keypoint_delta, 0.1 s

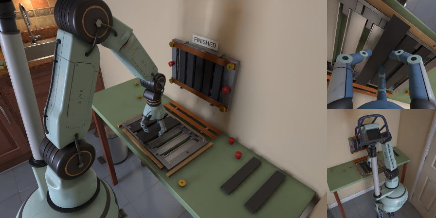R -45 628 692, 0 100 0, -63 0 78, 42, tips 0 -33 147, 23 14 145, -22 14 145. Base. Camera 677, -1 59 80, 100 2 0

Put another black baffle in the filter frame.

R501507499489501513508500490t500509498i496496498m504496498 B500500500
